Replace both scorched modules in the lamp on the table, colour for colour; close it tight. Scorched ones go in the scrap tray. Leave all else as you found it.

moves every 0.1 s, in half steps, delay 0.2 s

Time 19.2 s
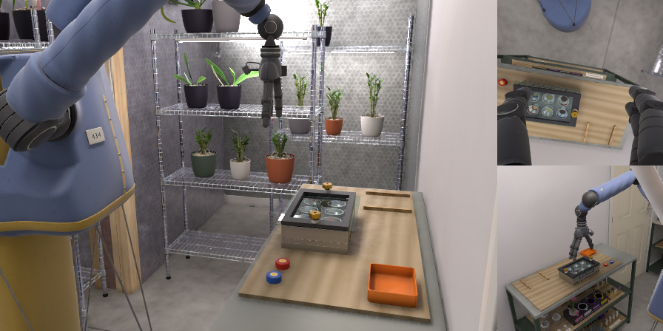C514 R516551613499600501518499598152t500408677i515590678m485590678e467444514

R498498502
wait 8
Rt500501500i500499500m500499500
R496490503t500509500i500491500m500491500
R496484503t500512500i500488500m500488500
R498488502t500511499i500489499m500489499
R499494504t500508499i500490499m500490499
Rt500506500i500489500m500489500
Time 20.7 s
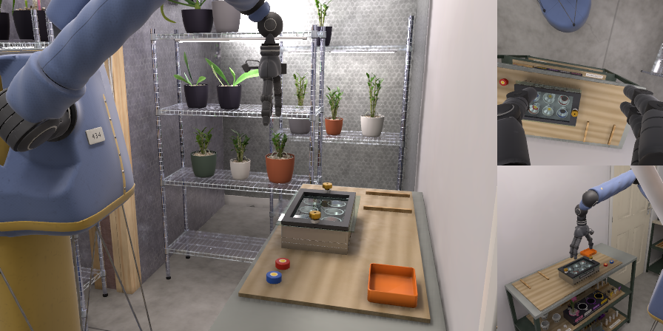C514 R516549613499600501518499598135t500420677i515578678m485578678e467443514

R498498502t500506500i500488500m500488500
Rt500506500i500488500m500488500
Rt500507500i500488500m500488500
Rt500508500i500488500m500488500
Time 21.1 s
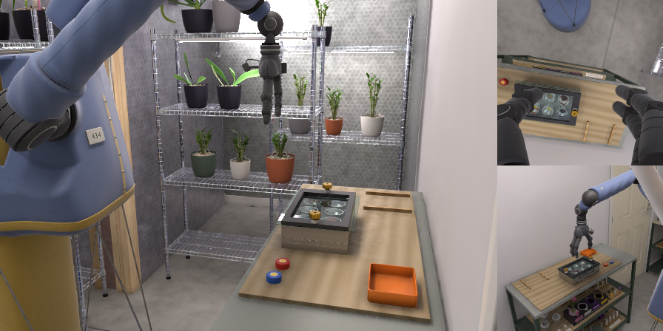C514 R516549613499600501518499598110t500430677i515562678m485562678e467443515

R497496505t500509500i500488500m500488500
Rt500509500i500488496m500488496
Rt500509500i500488491m500488491
Rt500510500i500487484m500487484
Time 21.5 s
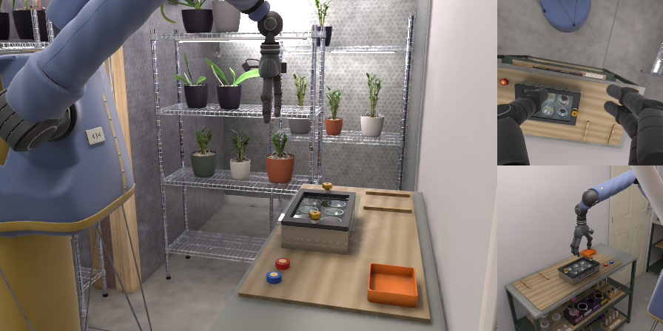C514 R516549614499600501518499598087t500439677i515548677m485548677e467443515

Rt500510500i500488487m500488487
Rt500511494i500496493m500496493
Rt500512488i500497497m500497497
Rt500512485i500497499m500497499
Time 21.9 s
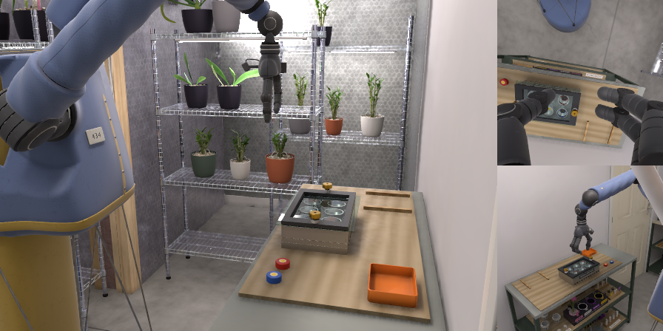C514 R516549613499600501518499598057t500454673i515533661m485533661e467443515

R496496503t500512488i500497499m500497499
R496490503t500508498i500496498m500496498e502492502
R498478502t500495505i500499500m500499500e502480502
R499464504t500498499e504470501
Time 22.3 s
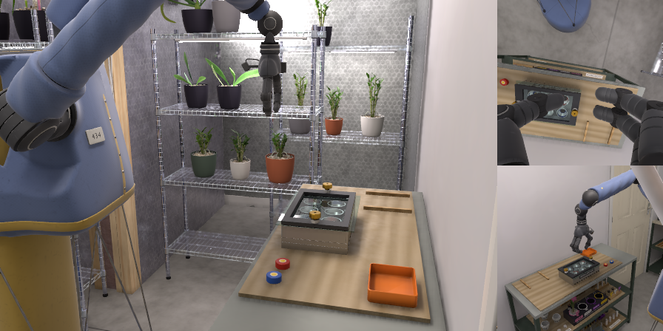C514 R515548613499600501518499598040t500467660i515530660m485530660e466442515

R499456504t500501496e502462502
R498446502t500504495e498456502
R496448503t500503498e500460500
R496454503e502462500
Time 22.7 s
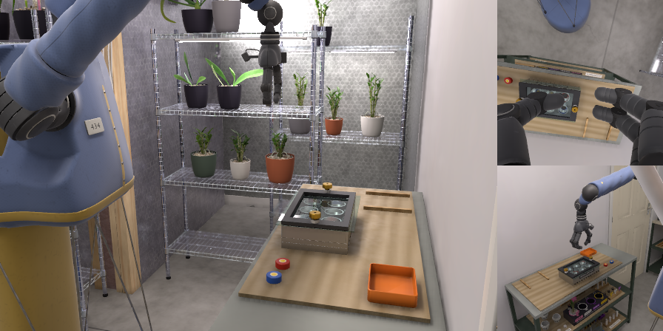C514 R516539614499600501518499598041t500466659i515530660m485530660e466433515

R498460502e504464501
R498460502e504462501
R498458502e504460501
R498458502e504462501
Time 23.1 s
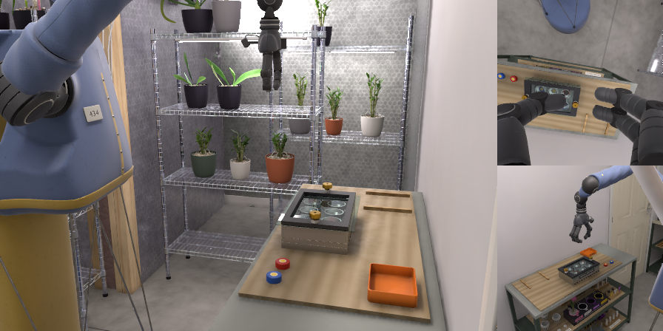C514 R516529614499600501518499598040t500468659i515530660m485530660e466424515

R498454502e502462502
R496460503e502464502
R496460503e502464502
R498458502e504464501
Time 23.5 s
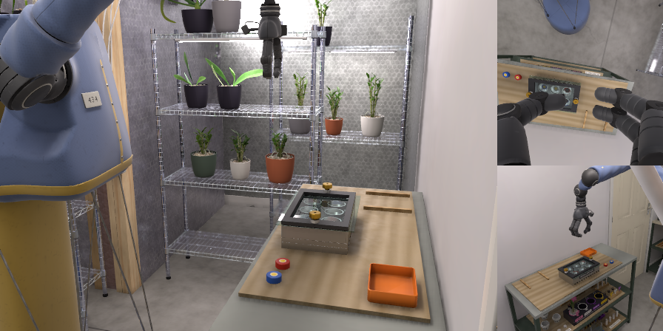C514 R515519613499600501518500598040t500468659i515530660m485530660e466415515

R499458504e504464501
R497462505e504464501
R496464503e506466501
R498472502e508472500
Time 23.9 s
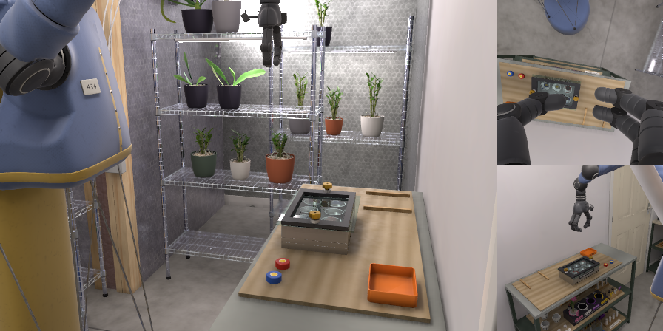C514 R516511614499600501518499598040t500468659i515530660m485530660e466406515

R498486502e506484501
Re504498501
hold
hold
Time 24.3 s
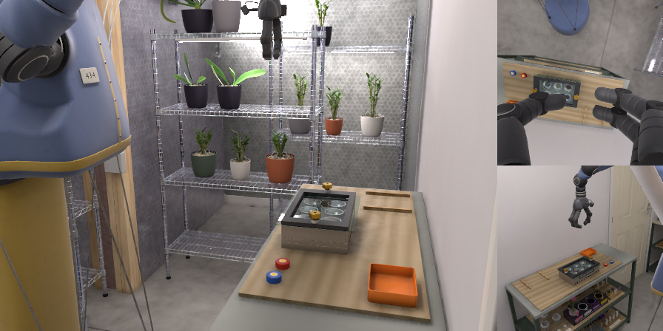C514 R516508613499600501518500598040t500468659i515530660m485530660e467402515

hold
hold
B500503500
B500512499
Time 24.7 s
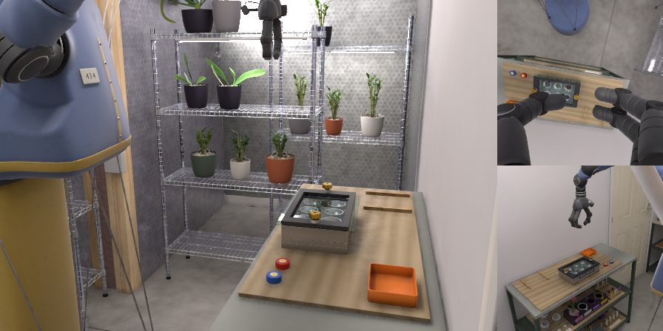C514 R516508613499600501518500598040t500468659i515530660m485530660e467402515

B499523498
B499534498
B499545498
B498553497
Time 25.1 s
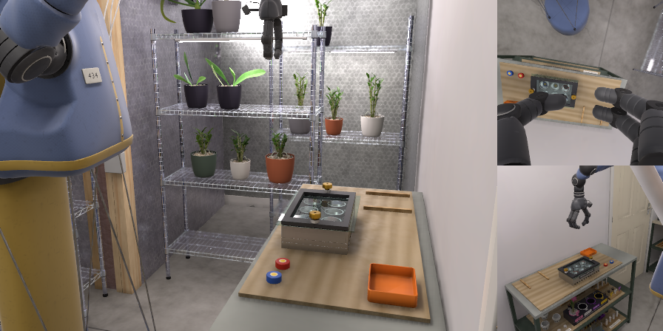C514 R517508624499600501518499598040t500468659i515530660m485530660e468402525

B498559496
B498562496
B498563497
B498565497
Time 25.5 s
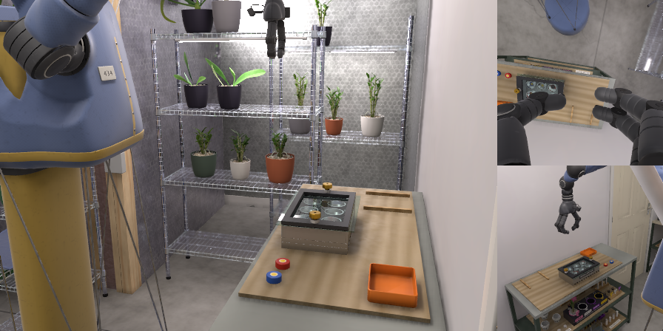C514 R521508646499600500519500598040t500468659i515530660m485530660e471402548

B499562496
B499556496
B499550497
B499542498
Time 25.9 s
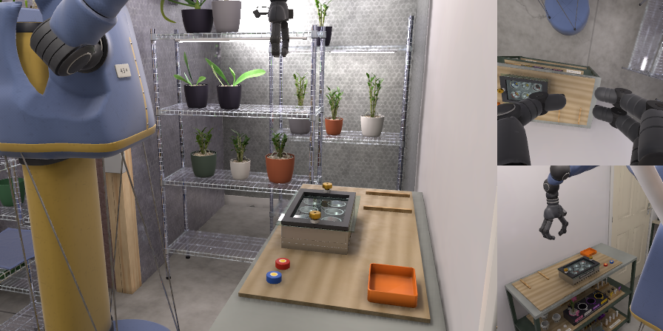C514 R526508670499600500521500598040t500468659i515530660m485530660e474402572

B499530499
B499519499
B499508499
hold
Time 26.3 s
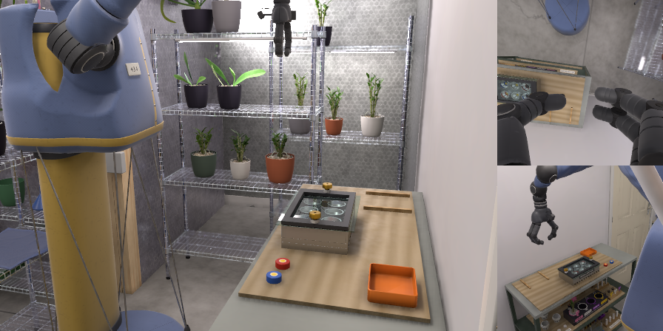C514 R529508684499600500521500598040t500468659i515530660m485530660e476402585

hold
hold
hold
hold
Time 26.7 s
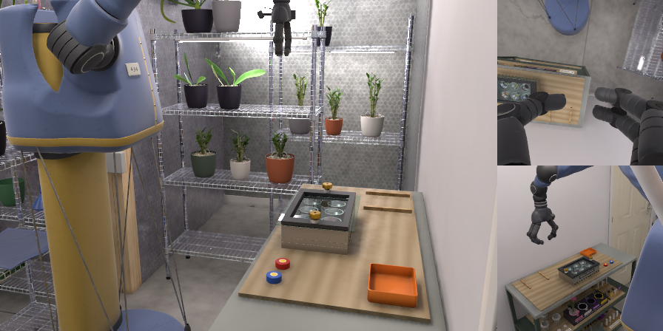C514 R528508683499600501521499598040t500468659i515530660m485530660e476402586

R504508489
R511520467
R520542444500498500500
R527562428
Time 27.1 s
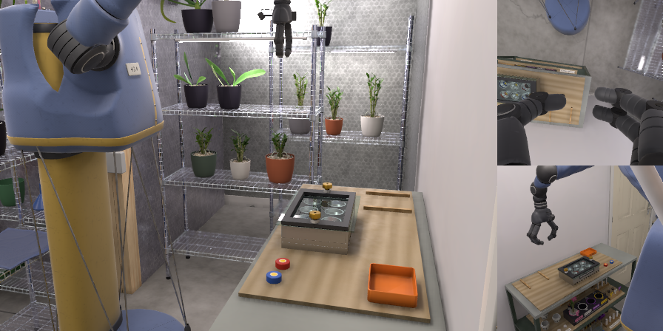C514 R530510680499600501521500598040t500468659i515530660m485530660e477403583

R529570422500496500500e516538445
R529572422e512536446
R528572424498496498500
R528570424
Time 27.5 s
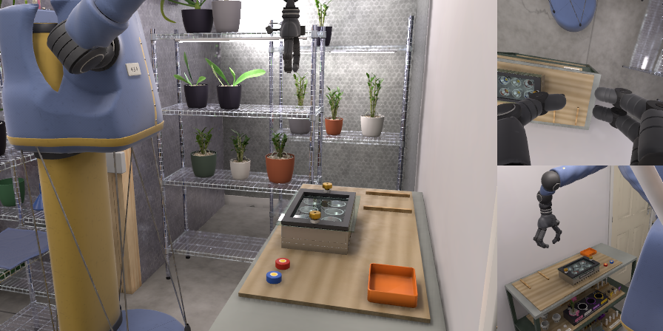C514 R537526662499600501519499598040t500468659i515530660m485530660e480411571

R529570422500496498500
R529572420e509542449
R529572420500496500500
R529570422498496498500
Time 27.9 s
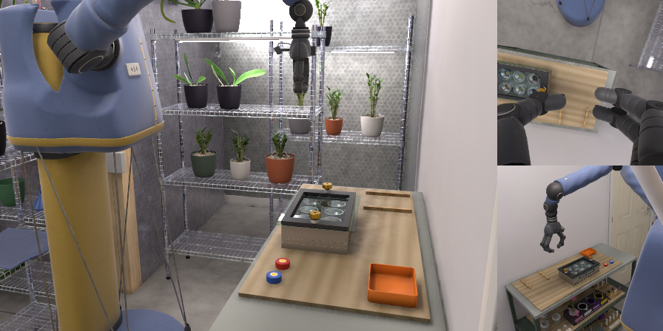C514 R544542644499600501516499599040t500468659i515530660m485530660e482420559

R529572422498496498500
R530570424e508544461
R529570422500498498500e506542464
R529570422500496498500e506546464
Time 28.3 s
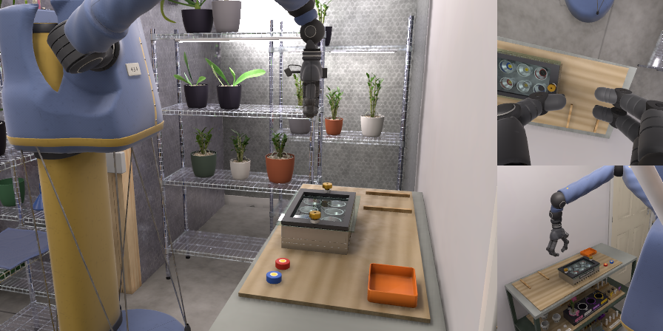C514 R551559626499600500513500599040t500468659i515530660m485530660e484429550

R530570424500496498500e507548466
R527566428
R520552442498498498500
R514534460e507540476
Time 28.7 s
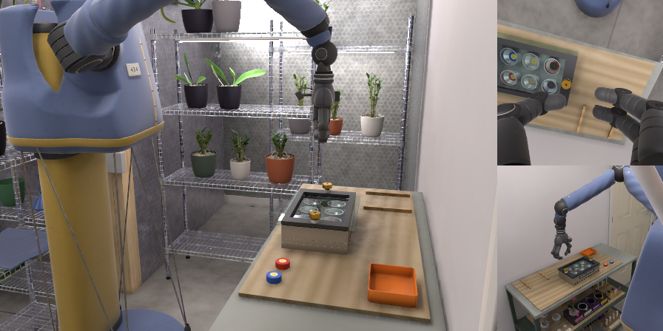C514 R558575609499600500511500599040t500468659i515530660m485530660e485439542

R506514482e507532484
R501502496
hold
hold
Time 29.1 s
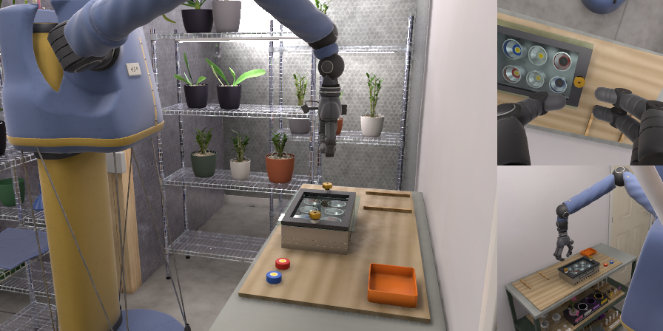C514 R560580603500600500510500599040t500468659i515530660m485530660e485444538

hold
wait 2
R499496504
hold
hold
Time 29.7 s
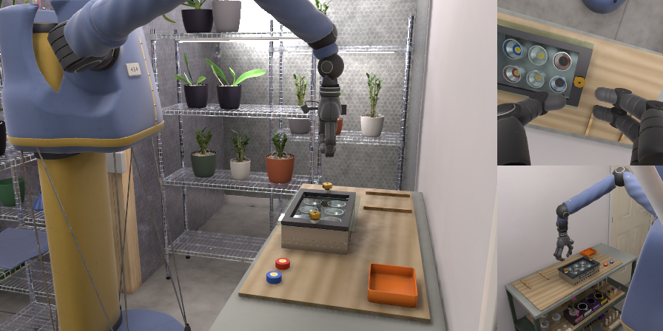C514 R560580603500600499510501599040t500468659i515530660m485530660e485444539

hold
R498514502500526500500
R498532500500556498500
R498542498500574498500e513556483
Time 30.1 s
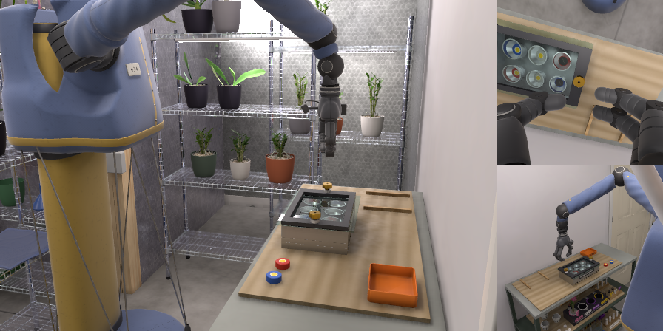C514 R560581603500600499518501598040t500468659i515530660m485530660e486445538

R496542499502584500500e511556483
R496542501502588498500e511560483
R496542501500590498500e511562483
R496542501500590498500e509562484
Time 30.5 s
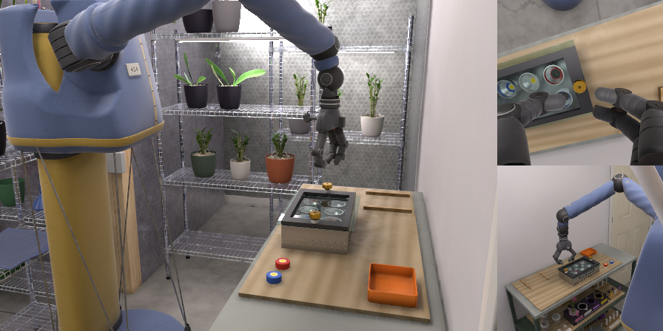C514 R560591603500600500572500569040t500468659i515530660m485530660e488457534

R498544500500586498500e510562490
R498542500500564500500e508556492
R498534502502538500500e505540493
R498530502500518498500
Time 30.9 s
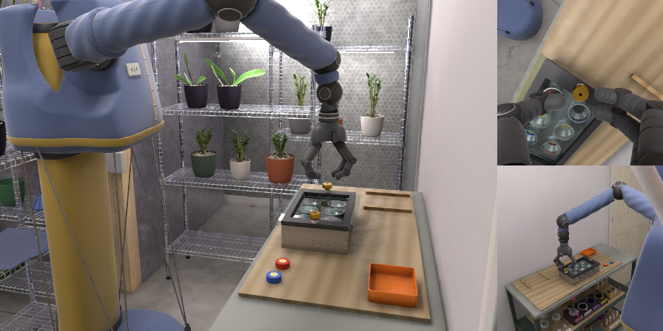C514 R559601602500600500599500515040t500468659i515530660m485530660e490469532

R498524502
R498512502500500500500
R498502502
hold
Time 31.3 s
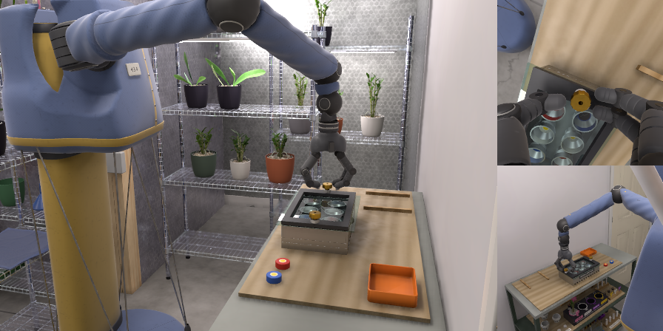C514 R559607602500600500600500507040t500468659i515530660m485530660e491473532

hold
R499496504t500504500i500496500m500496500
Rt500512500i500488500m500488500
R499496504i500488500m500488500
Rt500509500i500489500m500489500
